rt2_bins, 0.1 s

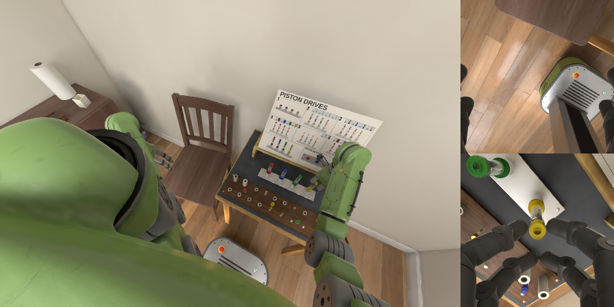R 538 -177 121, 0 0 -100, 76 -65 0, 16, tips 18 -16 146, 18 17 146, -18 10 146, -18 -8 146. L 259 504 185, 0 0 -100, 51 -86 0, 126, tips 18 74 147, 18 -74 147, -18 -74 147, -18 74 147. Base. Camera 95 34 831, 49 26 -84, 47 -88 0

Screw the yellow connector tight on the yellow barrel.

0 128 128 128 128 128 128 204 128 128 128 128 128 128 128 128 128 128 128 128 128 128 128 128 128 128 0 128 128 128 128 128 128 128 128 128 128 128 128 128 128 128
